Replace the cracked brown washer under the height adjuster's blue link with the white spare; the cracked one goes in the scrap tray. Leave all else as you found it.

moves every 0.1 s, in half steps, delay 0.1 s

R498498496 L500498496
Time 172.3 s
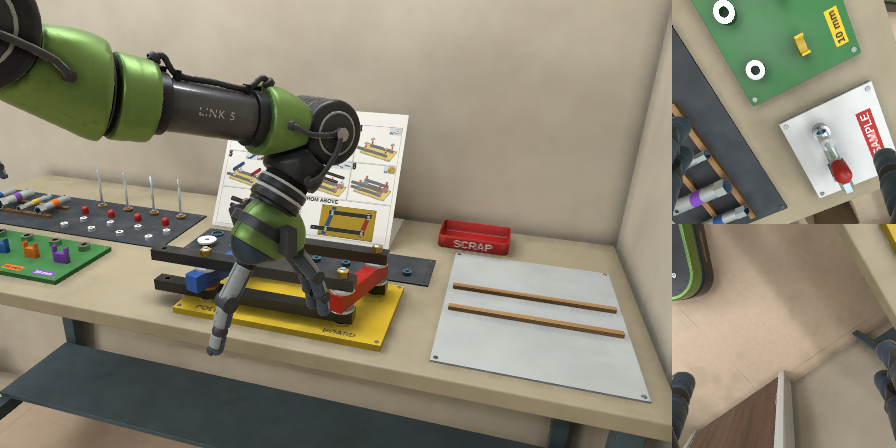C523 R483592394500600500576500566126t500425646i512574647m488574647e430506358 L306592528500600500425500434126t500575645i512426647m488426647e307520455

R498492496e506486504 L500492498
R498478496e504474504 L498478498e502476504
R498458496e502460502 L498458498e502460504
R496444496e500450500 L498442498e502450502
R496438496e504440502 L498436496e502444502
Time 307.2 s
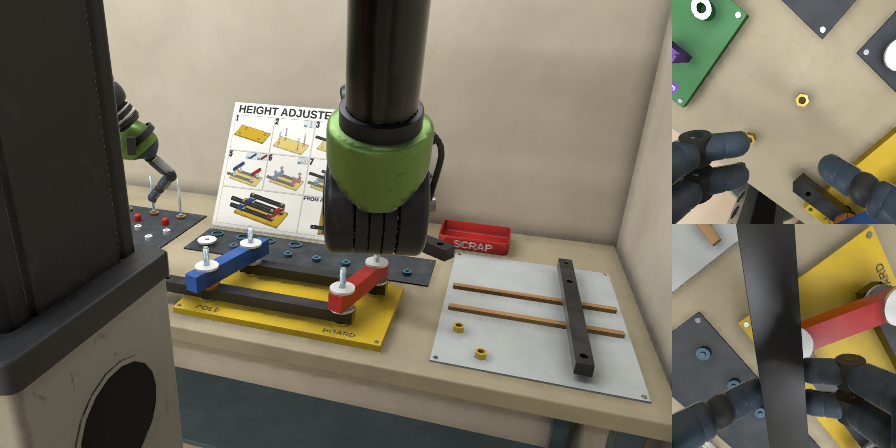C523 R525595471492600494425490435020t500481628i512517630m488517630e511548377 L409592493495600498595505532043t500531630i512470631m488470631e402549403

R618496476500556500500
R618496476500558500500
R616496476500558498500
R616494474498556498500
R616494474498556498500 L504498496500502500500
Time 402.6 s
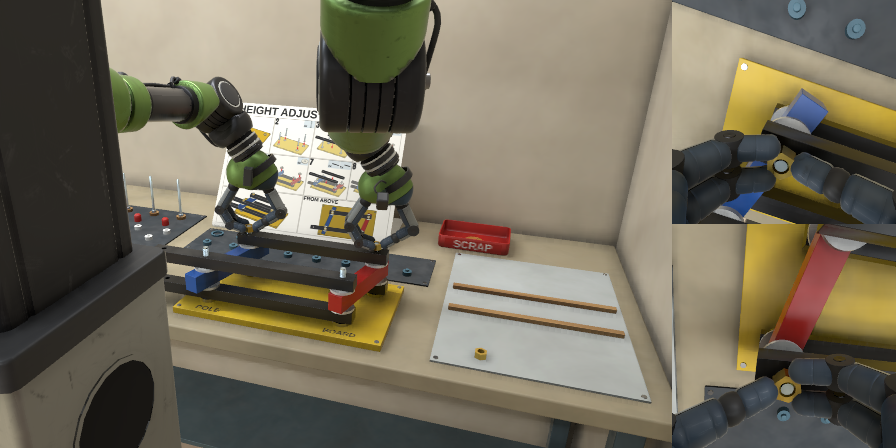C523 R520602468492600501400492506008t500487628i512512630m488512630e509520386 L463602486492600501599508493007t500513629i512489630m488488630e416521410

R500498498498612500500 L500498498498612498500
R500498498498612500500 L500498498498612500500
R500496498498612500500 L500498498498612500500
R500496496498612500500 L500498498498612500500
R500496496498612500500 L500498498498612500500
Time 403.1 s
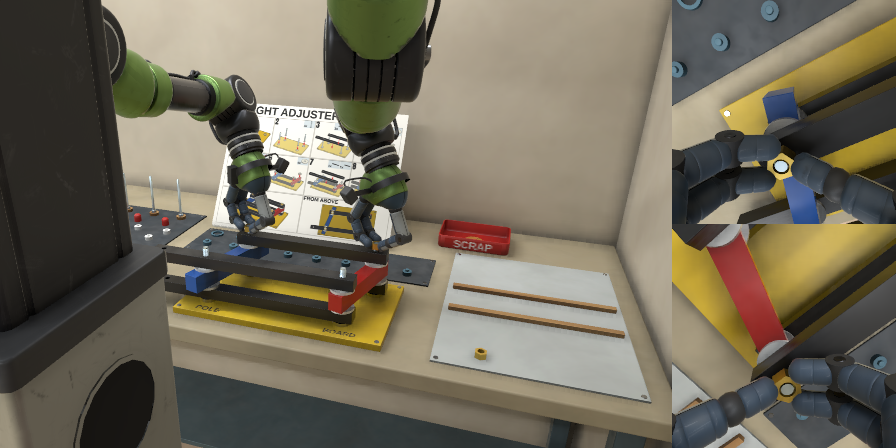C523 R520602469496600506441492580008t500487628i512512630m488512630e510514397 L463602486495600506558508419007t500513629i512489630m488488630e421516421

R500498496498612500500 L500498496498612500500
R500498498498612500500 L500498496498612500500
R500498496498612500500 L500498496498612500500
R500496496500612502500 L500498496498612502500
R500498496500612502500 L500498496500612502500
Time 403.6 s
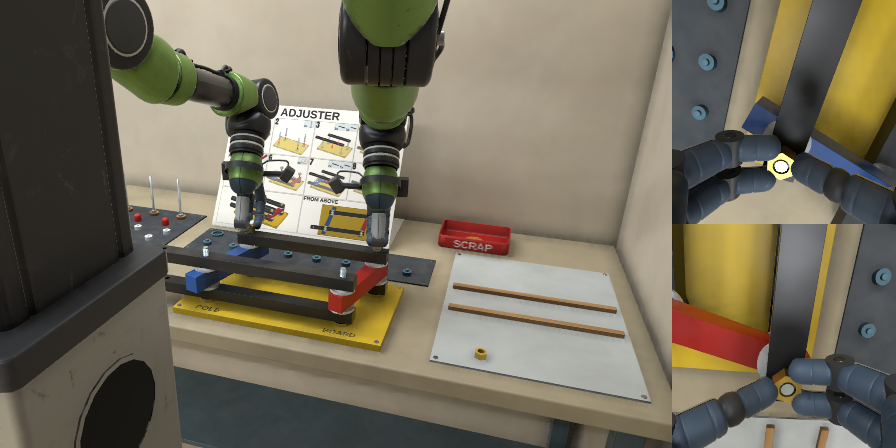C523 R520602469501600507508493599008t500487628i512512630m488512630e514510403 L463602486501600508491508401007t500513629i512489630m488488630e428510428

R500498498500612502500 L500498496500612502500
R500498498500612502500 L500498498498612502500
R500496498500612502500 L498498498498610502500
R500496498500612502500 L498498498498610502500
R498498498500612500500 L498498496500612500500
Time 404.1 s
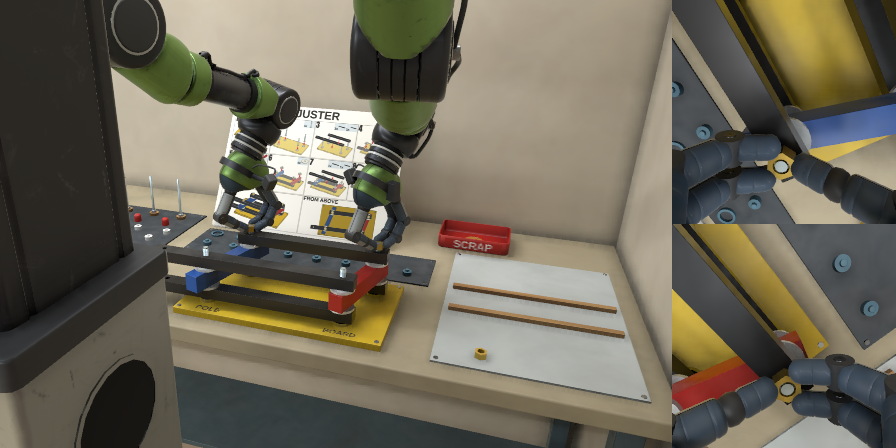C523 R521602469506600504581493558008t500487628i512512630m488512630e517514397 L463602486506600504418507443007t500513629i512489630m488488630e432510427

R498498498500612500500 L498498496500612500500t500494497i500504498m500506497
R498498496500612500500 L498498496500612502500i500505497
R498498496502612502500 L498498498502612502500t500492496i500506497m500507496
R498498498502612502500 L498498498502612502500t500491495i500507496m500508495
R498498498502612502500 L498498498502612500500
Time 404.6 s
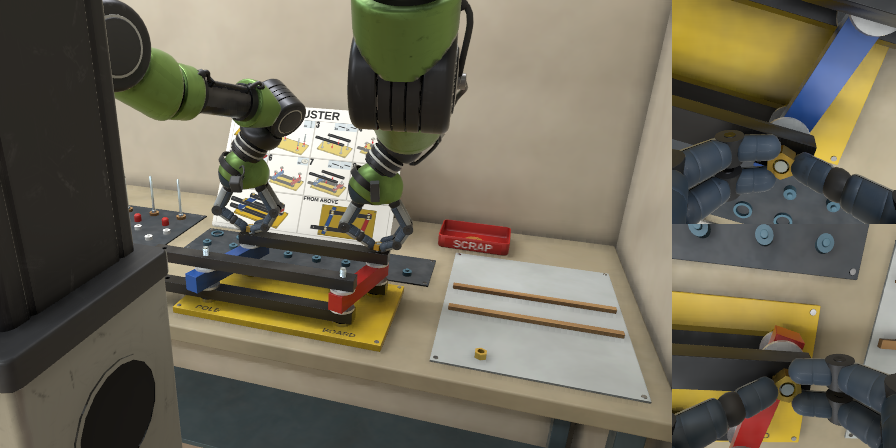C523 R521602469507600498598492482008t500487628i512512630m488512630e517519386 L463602486507600498402507519007t500513629i512489630m488488631e430515418

R498498498502612500500 L498498498502612500500
R498498498502612500500 L498498498502612500500
R498498498502612500500 L498498498502612502500
R498498498502610500500t500509496i500492496m500492496 L498498498502612502500
R498496498502598500500 L498498498502598500500
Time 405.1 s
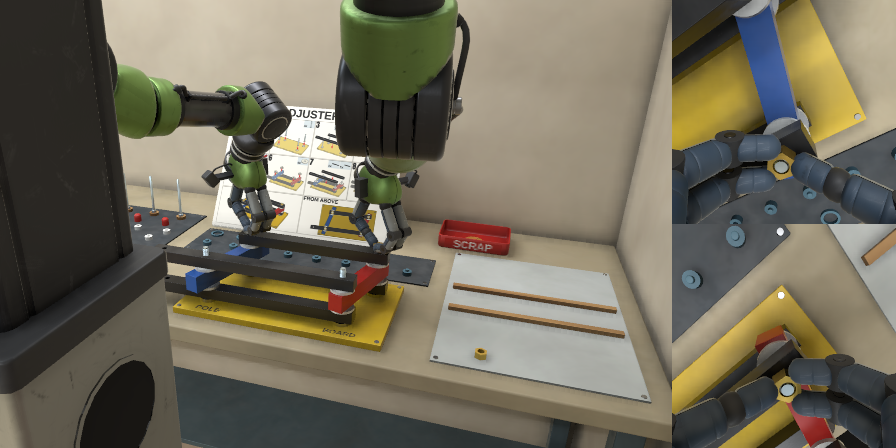C523 R521602468504600493556492417007t500487628i512512630m488512630e514523375 L463602486504600494446507584007t500513629i512489630m488488630e423521408

R498496500502576500500 L498498498502576500500
R498496500502548500500t500504498i500496498m500496498 L498496498502546500500t500496498i500503498m500504498
R498494500502520500500t500500499i500499500m500500499 L498494498502520500500t500501500i500501500m500501500
Rt500498500i500501500m500501500 L498494498500504500500t500502500i500499500m500499500
R500494498502498500500t500497499i500503499m500503499 L500496498500498498500t500503500i500497500m500497500
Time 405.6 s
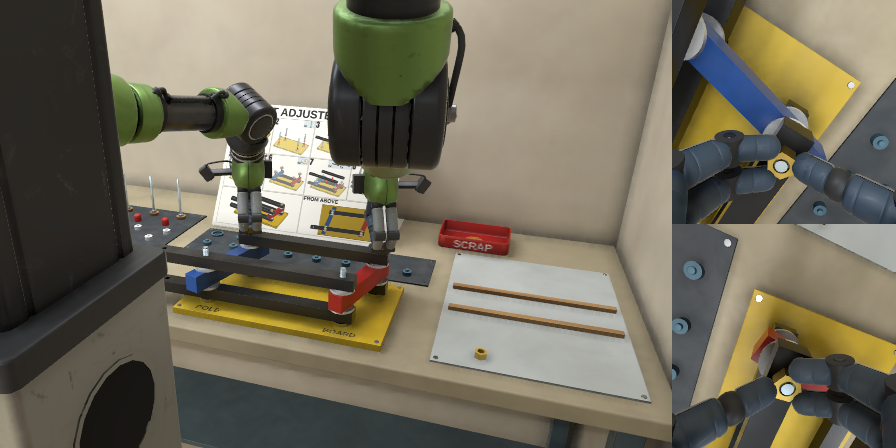C523 R520602469501600493517493402009t500486629i512512631m488512631e512524372 L463602486500600493484507599009t500515629i512489630m488488631e418523403

R500496496t500497499i500504499m500504499 L500496498t500503500i500495500m500496500
R500498496500498500500t500492500i500509500m500509500 Lt500507500i500490500m500491500
Lt500507500i500491500
Lt500504500i500494500
Rm500502500
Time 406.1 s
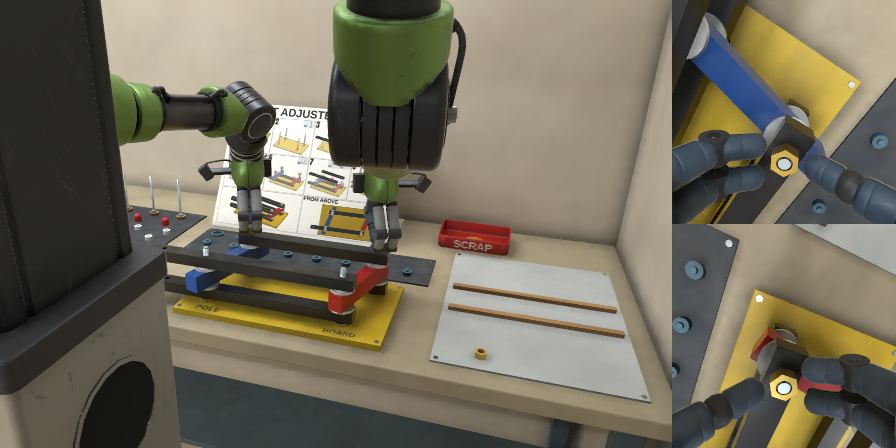C523 R521601468501600493519493402026t500478629i512521631m488521631e512524371 L463601486501600493483507598026t500522630i512479630m488479631e418523403

R498498498500498500500 L498500498500498500500
R498498500500486500500 L498498498500486500500
R498498500500470500500 L498498498500470500500
R498498498500438500500 L500496500500438500500
R498498498500408500500 L498498500500408500500
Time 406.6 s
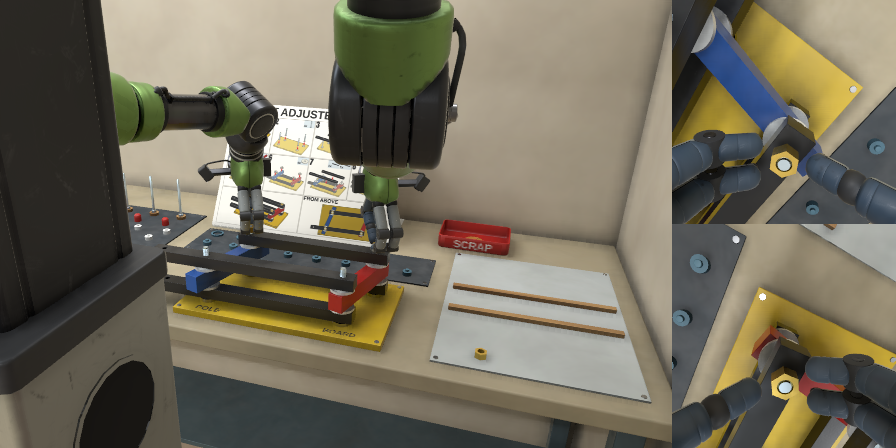C523 R520601468502600493528493404028t500477629i512522631m488522631e512524372 L463601486502600493473507596027t500523630i512478630m488478631e419523403

R498498500500388500500 L498498500500386502500
R498496502502378500500 L498498500500378502500
R498496500502374502500 L498496500502376502500
R498496500502374502500 L498496498502376502500
R498496500500374502500 L498498498500374502500
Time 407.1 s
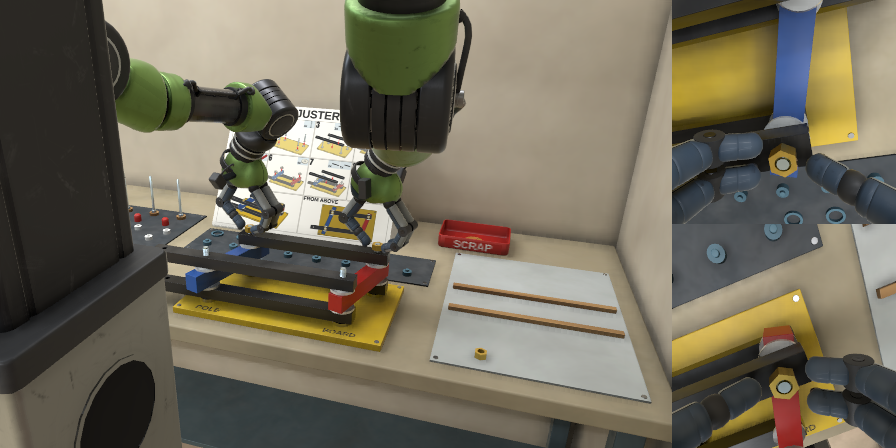C523 R520601468507600496588492454028t500477629i512522631m488522631e515522379 L463601486507600497412508548027t500523630i512478630m488478631e425519411

R498498498500374502500 L498498498500374502500
R498498498500374502500 L498498498498374502500
R498498498498374502500 L498496498498374500500
R498498498498374500500 L496496498498374500500
R498496496498374500500 L496498496500376500500
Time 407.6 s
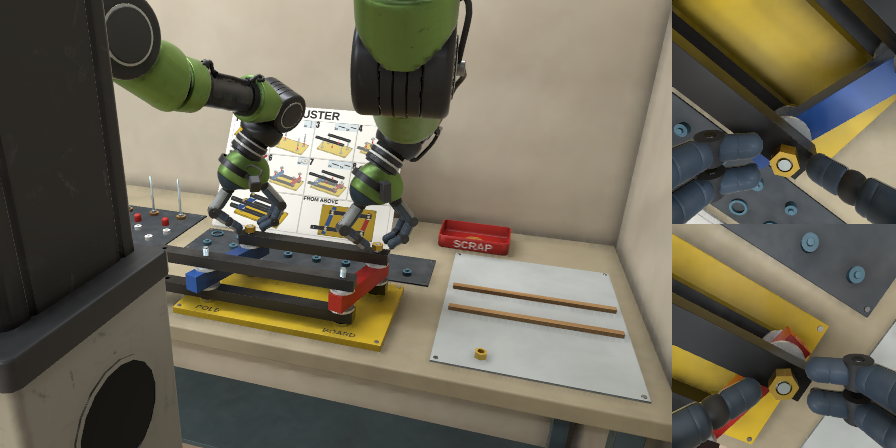C523 R521601469507600503591493540028t500477629i512522631m488522631e517517392 L463601486507600503408508461027t500523630i512478630m488478631e431512423

R498496496498374500500 L496498496500376500500
R498496496498376500500 L498498496498376500500
R498498496498376500500 L498498498498374500500
R498498496498374500500 L498498498498374500500
R498498496498374500500 L498498498500374500500
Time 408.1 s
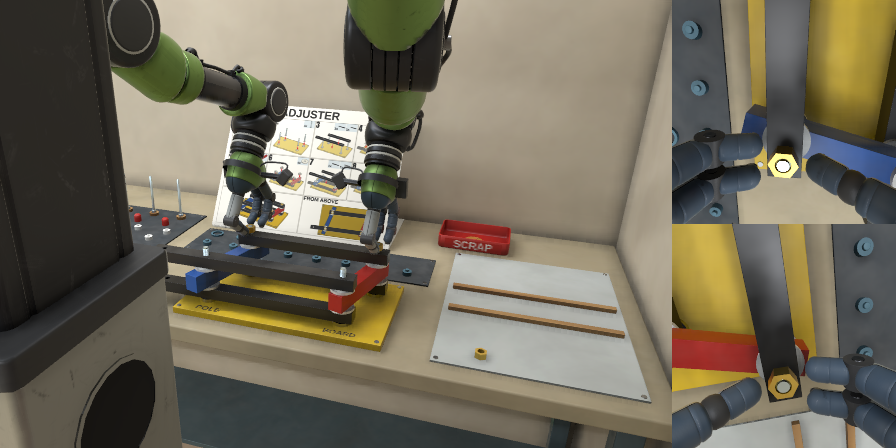C523 R521601469502600507526492596028t500477629i512522631m488522631e516511401 L463602486502600507472508404027t500523630i512478630m488478631e430510428

R500498498500374500500 L500498496500374500500
R500498496500374500500 L500498496500374498500
R500498496500374500500 L500498496500374498500
R500498496498374498500 L498498496500374498500
R500498498500374498500 L500498496500374498500
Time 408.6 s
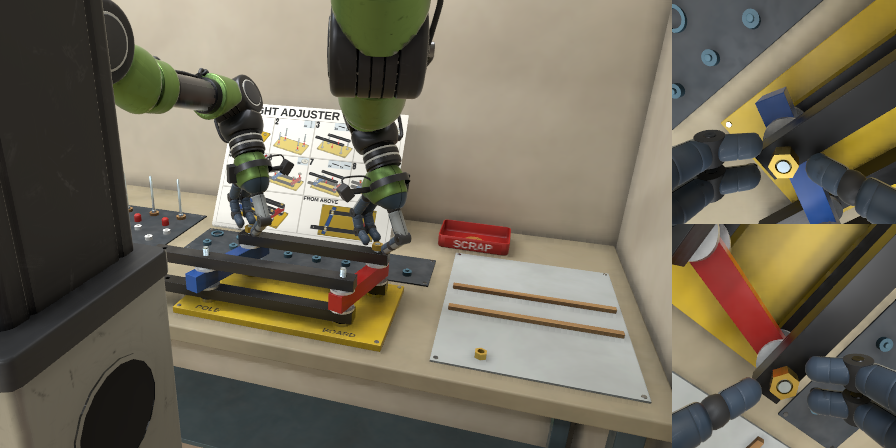C523 R521601469495600506441492580028t500477629i512522631m488522631e511513399 L463602486495600506557508419027t500523630i512478630m488478631e423514423

R500498498500374498500 L500498498500374498500
R500498496500374498500 L500498498500374498500
R500498498500374498500 L500498498500374498500
R500500496502374498500 L500498498502376498500
R498500496502374498500 L498500498502376498500
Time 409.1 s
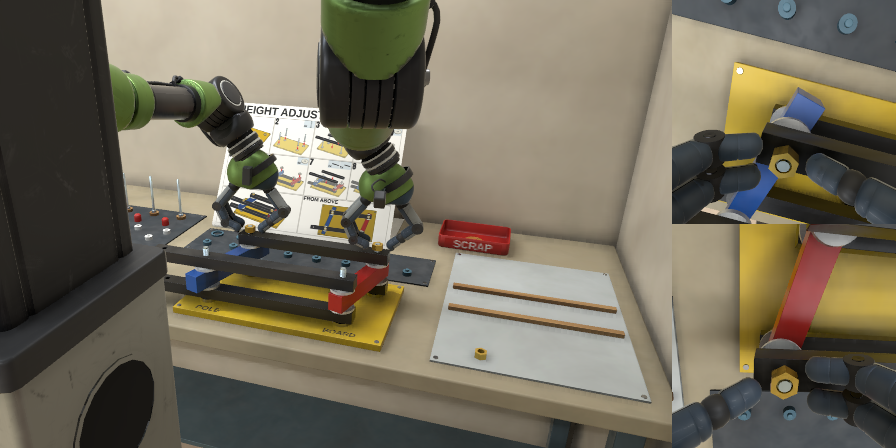C523 R520601469492600500400492504028t500477629i512522631m488522631e509519388 L463602486492600500600508494027t500523630i512478630m488478631e417521412

R498500496502380500500 L498500498502380498500
R500500498502402498500 L500500498502402498500
R502498498502430498500t500504500i500495500m500496500 L502498498502428498500t500496500i500504500m500505500
R502498500502460498500t500505500m500495500 L502498498502458500500t500495500i500505500
R500500498502480500500t500505500i500495500m500495500 L500498498502480500500t500495500i500505500m500505500
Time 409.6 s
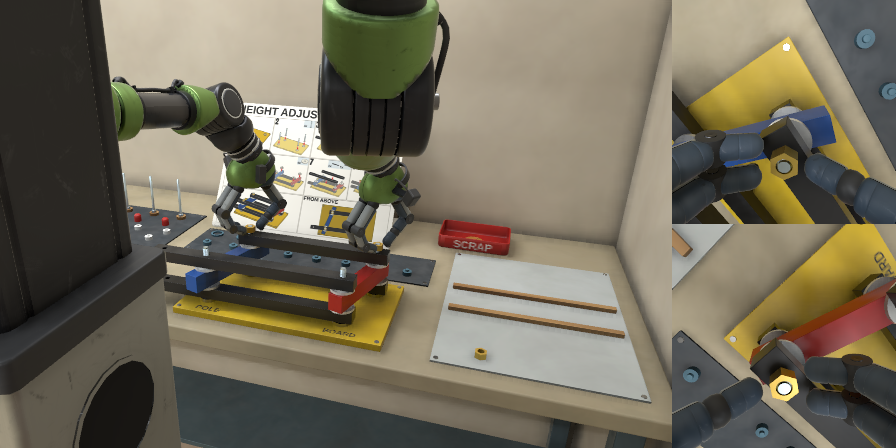C523 R520601468495600495422493438025t500479629i512520631m488520631e509523377 L463602486494600495579507561024t500521630i512480630m488480631e414523403

Rt500505500i500495500m500495500 Lt500495500i500505500m500505500
Rt500505500i500495500m500495500 Lt500495500i500505500m500505500
Rt500505500i500495500m500495500 Lt500495500i500505500m500505500
Rt500500501i500495500m500495500 Lt500501500i500505500m500505500
R498498498t500499500i500495500m500498500 Li500505500m500500499
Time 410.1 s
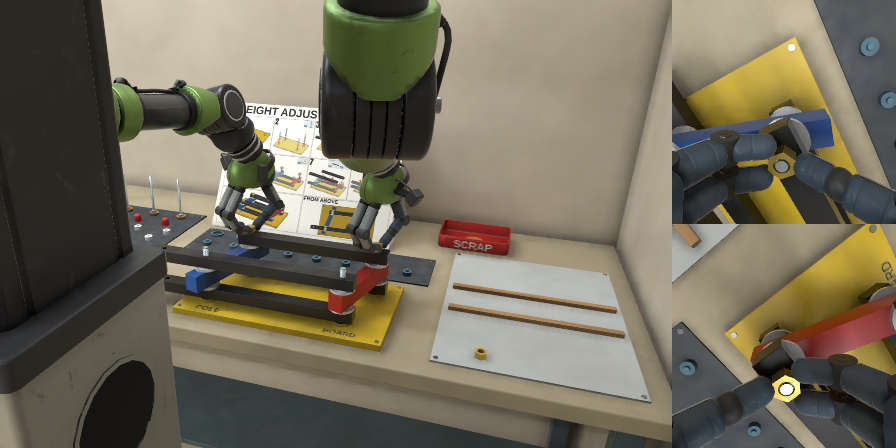C523 R521602468495600496426493433012t500485630i512513631m488514631e510523375 L463602486495600496576507565011t500515630i512486630m488486631e414524402

Ri500494500m500501500 Lt500501499i500505500
Ri500494499 L500500498i500505500
Ri500494499 Li500505500
Rt500505497i500497497m500496498 Lt500498499i500501499m500501500
Rt500508495i500495496m500493497 Lt500494497i500503497m500504498
Rt500506497i500497497m500495498 Lt500490494i500506495m500507497
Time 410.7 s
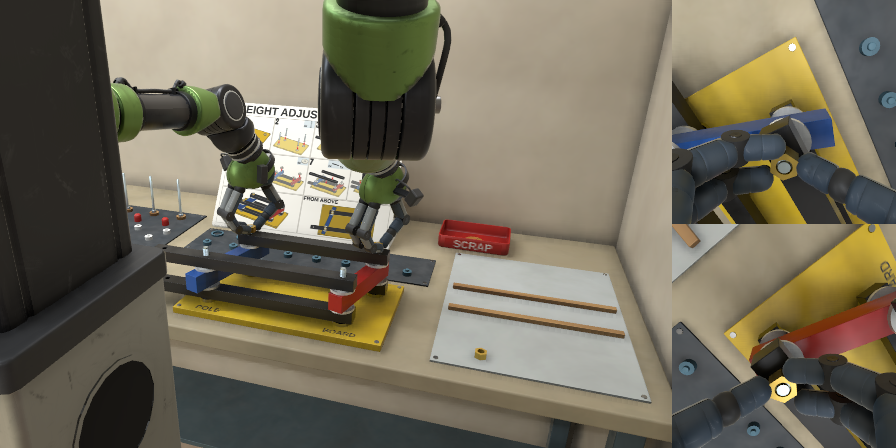C523 R520602468495600496426493433010t500484630i512508632m488513631e510523375 L463602486495600496576507565010t500517629i512492631m488486630e414524402

R500498500500502500500i500496497 L500498498500502500500t500490494i500508495
R500498500500512500500t500506497i500495497 L500498498500512500500t500494497i500506497m500505498
R500498498500528500500t500507497m500495498 L500498498500528500500
R500498498500556500500i500494497 L500498498500556500500
R500498498500582500500 L500498498500582500500
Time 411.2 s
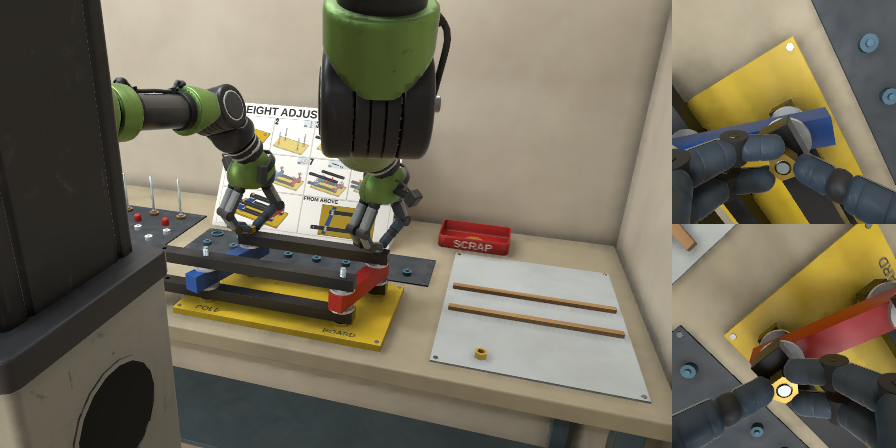C523 R520602468494600496422493438008t500485629i512509631m488511630e509523376 L463602486494600496579507560008t500515628i512492631m488488630e414524403

R500498500500600500500i500494496 L500498498500600500500
R500498500500608500500t500507496i500493496m500494497 L500498498500608498500
R500498498498612498500t500508495i500492495m500493496 L500498498500610498500
R500498498498612498500t500509495m500492496 L500498498498612498500t500493496
R500498498498612498500 L500498498498612498500t500492496i500507496m500506497
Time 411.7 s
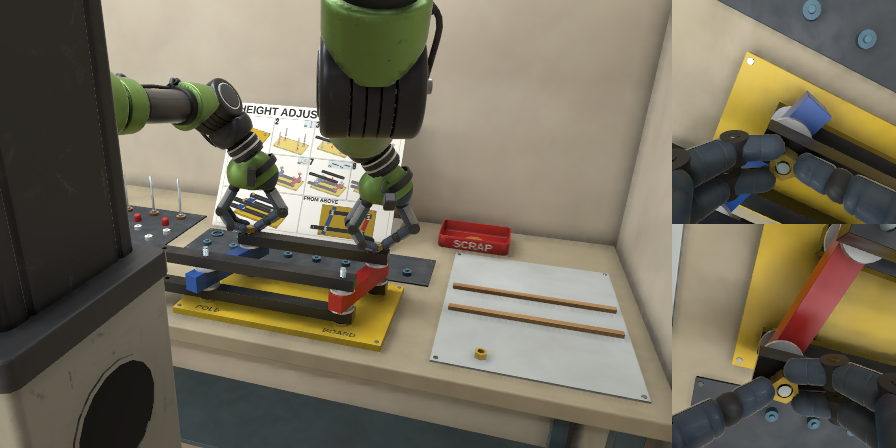C523 R520602469492600500400492499008t500486629i512509631m488511630e509520385 L463602486492600501600508499008t500515628i512492631m488488630e416521409

R502498498498612498500 L500498498498612498500t500491495i500508495m500507496
R502498496498612500500 L500498498498612500500
R502498496498614500500 L500498498498612500500
R500498496498614500500 L500498498498612500500
R500498496498612500500 L500498496498612500500
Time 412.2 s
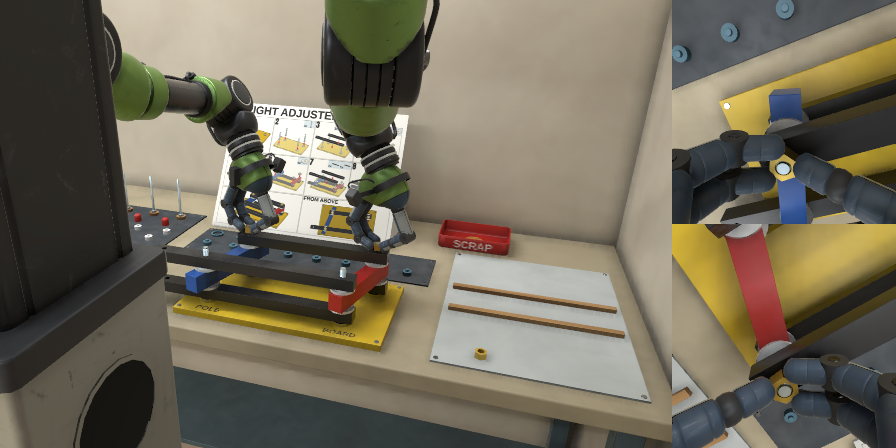C523 R520602469495600506429492570008t500486629i512509631m488511630e510514397 L463602486494600506569508428007t500514628i512492630m488488630e421516421

R500498496498612500500 L500498496498612500500
R500498494498612502500 L500496496498612500500
R500498494498612502500 L500496496498610500500
R500498494498612502500 L500498496498610502500t500493496i500507496m500507497
R500498496498612502500 L500498496498612502500t500492496i500508496
